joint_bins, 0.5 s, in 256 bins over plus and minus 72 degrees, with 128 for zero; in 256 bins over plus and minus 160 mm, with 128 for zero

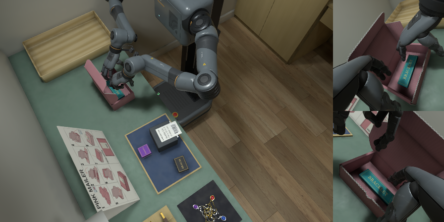R joints 30 49 -61 132 21 -79 66, 450 -52 883, -8 1 -100, 97 24 -8, 96, tips 17 -13 122, 29 105 124, 6 107 125, -18 107 121. L joints 69 74 -84 135 54 -51 55, 468 83 942, -14 3 -99, -82 56 13, 64, tips 16 -6 124, 27 -87 125, 6 -87 125, -13 -40 67. Torso joints 667. Base. Camera 685 800 2063, -25 -37 -90, -82 57 -1

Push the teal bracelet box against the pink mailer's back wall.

126 107 109 117 107 109 155 255 128 128 128 128 128 128 128 128 128 128 128 128 130 151 130 120 186 142 41 171 128 128 128 128 128 128 128 128 128 128 128 128 127 128 128 128
